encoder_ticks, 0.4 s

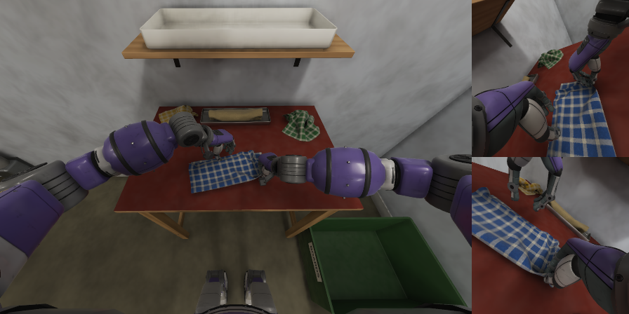R joints 68 47 -98 112 17 -55 76, 411 -109 16, 0 0 -100, 96 26 0, 0, tips 16 42 124, 21 56 125, 4 52 125, -13 48 122. L joints 59 38 -67 105 47 -56 17, 453 43 87, 1 0 -100, -70 71 -1, 33, tips 15 -23 124, 21 -71 125, 4 -71 126, -13 -71 122. Torso joints 522. Base. Head 0 54. Camera 97 0 568, 58 0 -81, 0 -100 0
2823,2578,935,3321,2239,1419,2912,0,16,42,124,21,56,125,4,52,125,-13,48,122,2717,2479,1283,3237,2579,1410,2241,33,15,-23,124,21,-71,125,4,-71,126,-13,-71,122,522,0,0,2048,2047,2666

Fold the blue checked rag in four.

2822,2578,935,3319,2239,1419,2912,0,17,64,115,20,43,121,5,46,122,-13,48,122,2628,2541,1324,3354,2418,1335,2467,33,15,-23,124,21,-71,125,4,-71,126,-13,-72,122,522,0,0,2048,2047,2665
